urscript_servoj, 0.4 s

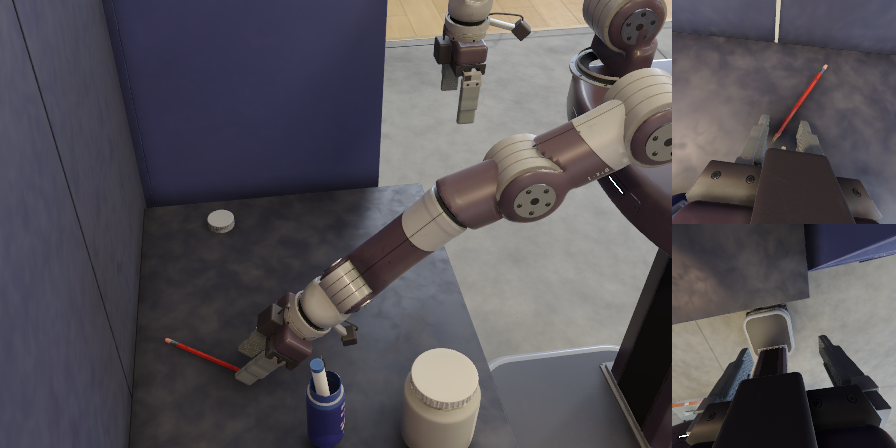R joints -2 1 19 127 0 33 2, 327 -180 248, 0 0 -100, 0 -100 0, 94. L joints -2 70 37 28 48 6 -52, 718 154 30, 66 -9 -74, -14 -99 0, 41. Torso joints 702. Camera 693 880 944, -11 -74 -66, -99 15 0
servoj([-0.0329, 0.0188, 0.3357, 2.2177, -0.0012, 0.5689, 0.0343]) # right
rq_move(0) # right
servoj([-0.0285, 1.2174, 0.6409, 0.4863, 0.8309, 0.0990, -0.9099]) # left
rq_move(144) # left
set_torso([0.702])

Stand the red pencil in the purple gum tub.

servoj([-0.0334, 1.3653, 0.4160, 0.5656, 0.7775, 0.0911, -0.8467]) # left
